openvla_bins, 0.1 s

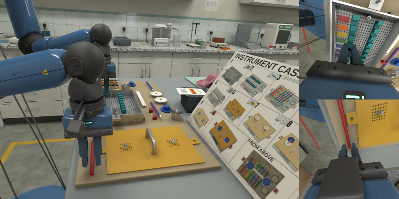R -133 136 462, -5 92 38, 97 -4 23, 18. L -181 -20 786, -5 92 38, 97 -5 24, 15. Base. Camera 355, 6 -92 -38

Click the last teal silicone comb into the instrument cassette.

127 131 130 128 128 128 48 128 134 130 128 128 128 0 128 128 128
